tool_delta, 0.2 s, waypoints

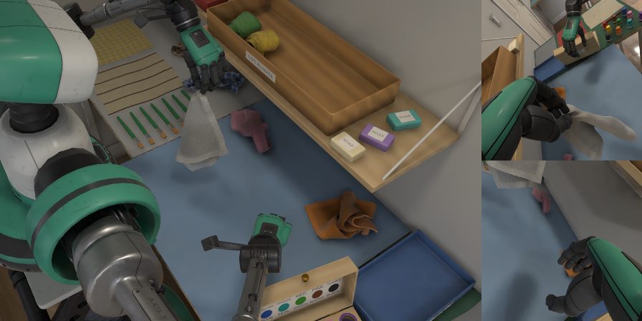R 60 899 550, 4 98 17, 23 -17 96, 52, tips 15 13 124, 21 80 125, 4 81 125, -13 81 121, -28 83 109. L -87 704 865, -1 100 0, -66 -1 75, 2, tips 19 -42 123, 21 -59 125, 4 -59 124, -12 -54 122, -27 -56 109. Base. Camera 1092, 1 75 67, 100 -1 0

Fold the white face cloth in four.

R500500500500500500499t499500500i500500500m500500500r500501500l500500500 L500500500500500499498t498489496i500509497m500503499r500500500l500499500 B500500500
